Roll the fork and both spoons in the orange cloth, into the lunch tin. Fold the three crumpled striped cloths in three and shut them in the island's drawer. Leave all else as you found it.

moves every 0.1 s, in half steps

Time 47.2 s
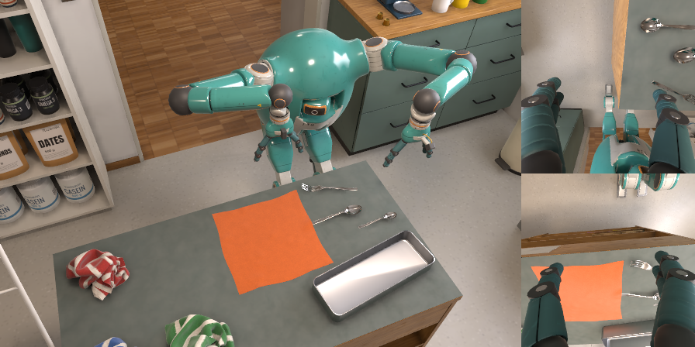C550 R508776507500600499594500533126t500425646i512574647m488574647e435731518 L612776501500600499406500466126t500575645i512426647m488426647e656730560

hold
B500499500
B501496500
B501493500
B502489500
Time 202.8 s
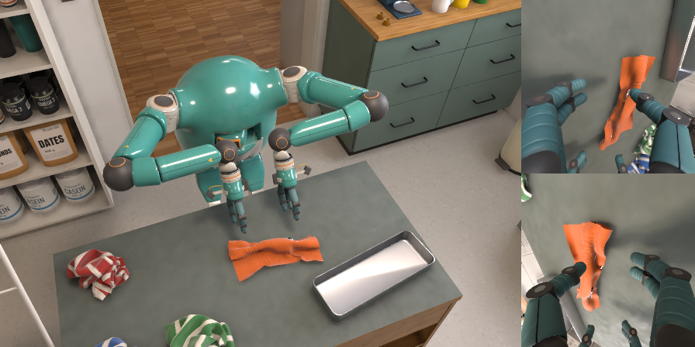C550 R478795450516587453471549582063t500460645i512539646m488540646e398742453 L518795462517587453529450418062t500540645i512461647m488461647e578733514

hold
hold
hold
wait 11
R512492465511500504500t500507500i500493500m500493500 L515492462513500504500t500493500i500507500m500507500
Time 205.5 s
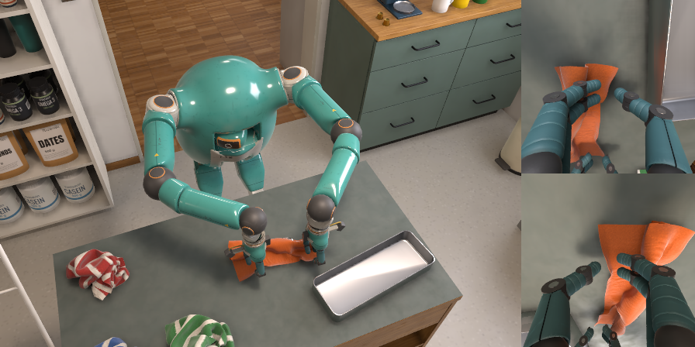C550 R490802416500600501460499592021t500482644i512520646m488520646e424750451 L534802426500600501530501404018t500517644i512483646m488482646e558746496

R500524500t500496502i500501501m500501501 L500524500t500502501i500499501m500499501
R500524500 L502524500m500499500
R500522500t500496501i500502501e500504498 L500524500i500499501m500499501
R500514500 L500514500
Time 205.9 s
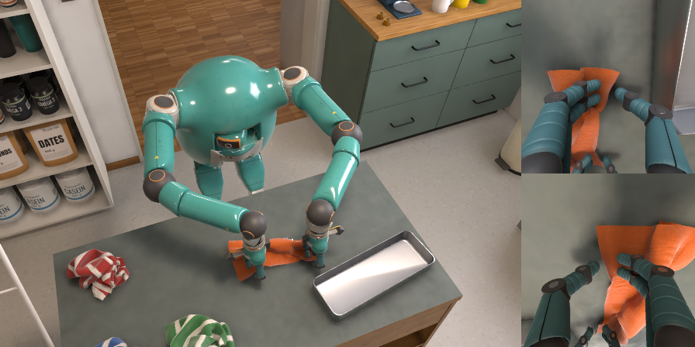C550 R490807416500600500461500592024t500479646i512520647m488520647e424752451 L534808426500600500530500405020t500519645i512482647m488482646e559749496

Ri500501500
hold
R500500500
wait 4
R500502500 L500502500
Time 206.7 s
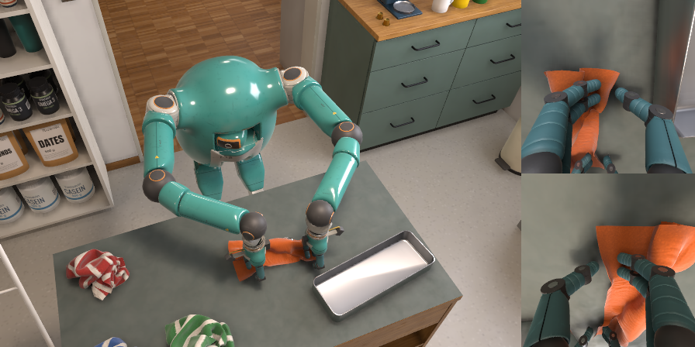C550 R490808416500600500461500592025t500478645i512521647m488520647e423752451 L534808426500600500530500405020t500519645i512482647m488482647e559749496

L500504500
R500504500
L500506500
R500506500
Rm500501500
L502504498
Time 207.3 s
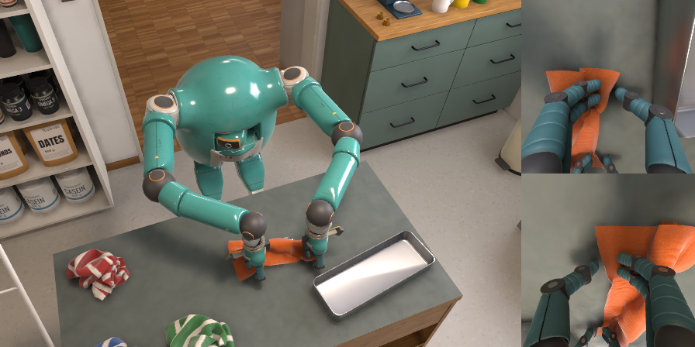C550 R490808417500600500461500592025t500478645i512521646m488520646e423752451 L534808426500600500530500405019t500519645i512482647m488482647e559749496

hold
R500504500
L500504500500500500500
hold
Rm500502500
Ri500501501 Li500499500
Lm500499500
Rm500500501
Rt500504500i500496500m500496500 Lt500495500i500505500m500505500
